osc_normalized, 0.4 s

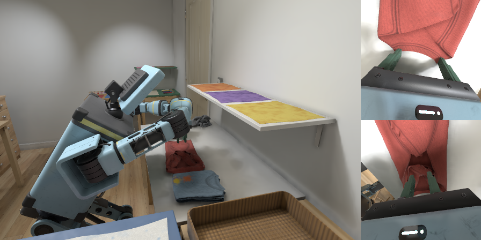R 488 92 104, 0 -8 -100, 100 -6 0, 32. L 503 318 16, -2 -25 -97, -100 6 0, 95. Base. Camera 234 -948 598, 22 92 -33, 97 -24 -1

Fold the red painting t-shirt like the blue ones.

[0.000, 0.000, 0.000, 0.000, 0.000, 0.000, 0.43, 0.010, 0.113, -0.005, 0.000, 0.000, 0.000, -0.73, 0.000, 0.000, 0.000]
